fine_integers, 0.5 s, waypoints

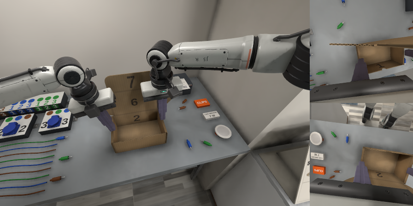R 503 -36 106, 1 -5 -100, -20 98 -5, 0. L 463 159 93, 4 -18 -98, 19 -96 19, 0. Base. Camera 149 -2 545, 70 -1 -72, -2 -100 0
50322,-3611,10627,-3122,31176,-795,0,46278,15861,9255,29425,2859,305,0,0,0,0

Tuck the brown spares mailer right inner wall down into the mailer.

50325,-3411,7827,-3124,31195,-805,0,46312,16001,8231,29523,2907,267,11,8,-2,-4
